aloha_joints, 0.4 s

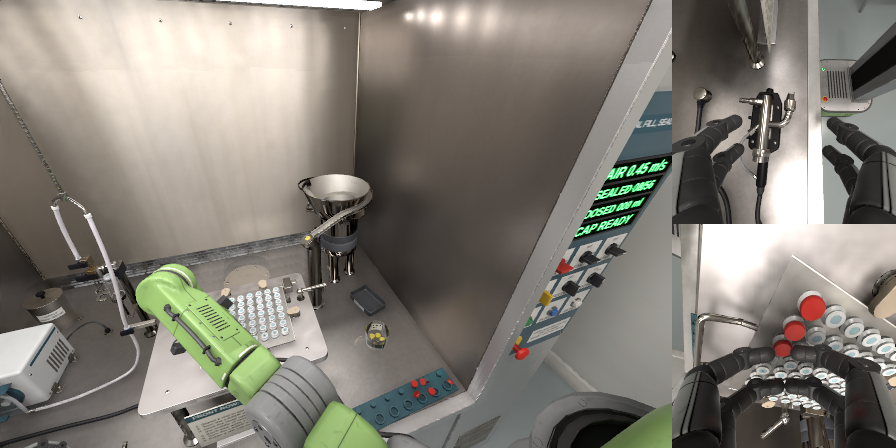R joints -34 38 46 22 27 -135 49, 606 45 247, 18 -33 -93, 88 48 0, 14, tips 18 -16 130, 18 14 131, -18 8 128, -18 -8 128. L joints 41 12 71 9 80 -144 20, 465 412 155, -1 -50 -87, -100 1 0, 94, tips 19 55 146, 18 -55 147, -18 -55 146, -18 55 146. Torso joints 746. Base. Head -21 31. Camera 118 -30 837, 80 -31 -52, -36 -93 0
[0.722, 0.207, 1.239, 0.151, 1.405, -2.513, 0.348, 0.74, 0.019, 0.055, 0.146, 0.018, -0.055, 0.147, -0.018, -0.055, 0.146, -0.018, 0.055, 0.146, -0.594, 0.663, 0.795, 0.377, 0.476, -2.350, 0.863, 0.11, 0.018, -0.016, 0.130, 0.018, 0.014, 0.131, -0.018, 0.008, 0.128, -0.018, -0.008, 0.128, 0.746, 0.000, 0.000, 0.000, -0.367, 0.540]

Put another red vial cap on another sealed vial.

[0.721, 0.215, 1.231, 0.151, 1.403, -2.512, 0.347, 0.75, 0.019, 0.055, 0.146, 0.018, -0.055, 0.147, -0.018, -0.056, 0.147, -0.018, 0.055, 0.146, -0.594, 0.664, 0.778, 0.379, 0.465, -2.332, 0.855, 0.00, 0.018, -0.013, 0.129, 0.018, 0.007, 0.127, -0.018, 0.008, 0.127, -0.018, -0.008, 0.127, 0.746, 0.000, 0.000, 0.000, -0.365, 0.541]
